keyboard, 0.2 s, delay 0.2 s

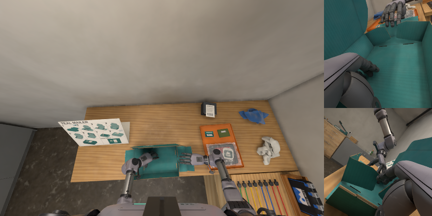R 192 946 -80, -55 84 1, -84 -55 1, 96, tips 15 -12 123, 26 104 125, 5 106 125, -16 106 122, -40 102 103. L -83 976 -87, 25 95 -19, -77 8 -64, 96, tips 15 14 122, 26 -105 124, 5 -106 125, -16 -107 122, -40 -102 103. Base. Head 0 69. Camera 1793, 0 93 36, 100 0 0

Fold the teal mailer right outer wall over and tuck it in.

R> a11 f1 s1 L> x5 thumb 0 -1 0 ring 0 1 0
